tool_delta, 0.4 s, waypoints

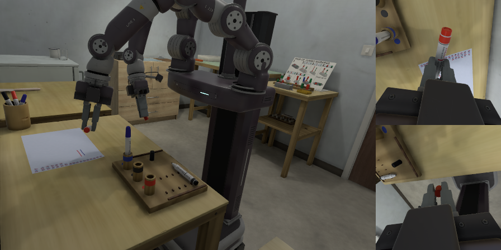R -142 298 876, 27 90 -34, -39 42 82, 13. L -259 270 641, -13 98 -17, -96 -17 -24, 15. Base. Camera 1155, 4 35 94, 99 -10 0

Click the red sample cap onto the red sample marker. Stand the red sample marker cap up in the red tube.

R506486498503499501487 L534459453504476476485 B500500500
